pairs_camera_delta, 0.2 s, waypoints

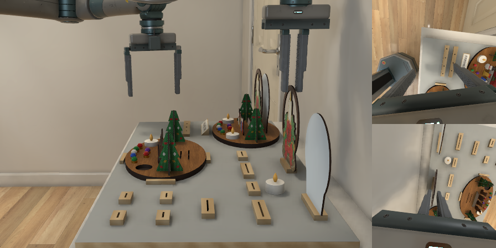R 225 -81 898, 1 97 24, -100 1 2, 18. L -94 -97 1241, 1 97 25, 97 -7 22, 128. Camera 343, -2 -97 -24

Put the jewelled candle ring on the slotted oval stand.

R: position x=+2 y=+49 z=+11 rotation rx=+0.1 ry=+0.0 rz=-0.3 | L: position x=+0 y=+0 z=+0
